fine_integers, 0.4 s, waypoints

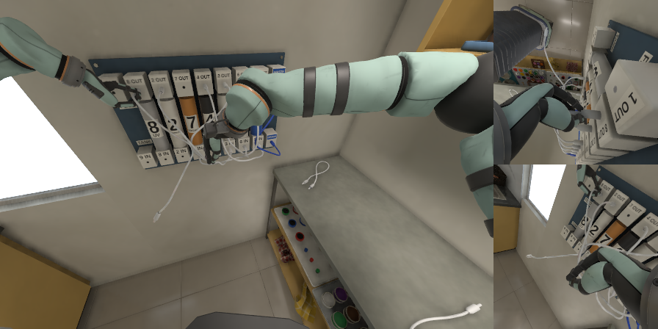R 418 122 1244, -16 18 -97, 75 66 0, 0, tips 9 38 102, 17 41 105, 5 37 57. L 575 372 1360, 91 -39 -15, 29 34 90, 1, tips 11 -34 103, 18 -51 105, 3 -45 104. Base. Head 4 38. Camera 94 8 1505, 77 5 -64, 7 -100 0
41804,12168,124425,-12091,-26576,-1435,0,874,3843,10191,1716,4127,10483,528,3678,5713,57527,37152,135961,12179,12538,5357,108,1068,-3444,10286,1797,-5097,10531,325,-4526,10396,0,0,0,692,6619

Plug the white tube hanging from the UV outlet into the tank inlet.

41739,12179,124454,-12092,-26576,-1430,0,1040,3750,10222,1704,4100,10474,526,3678,5724,57393,37191,135967,12176,12515,5361,2637,1270,-2023,10408,1735,-5829,10496,331,-5865,10556,-19,-5,3,694,6624
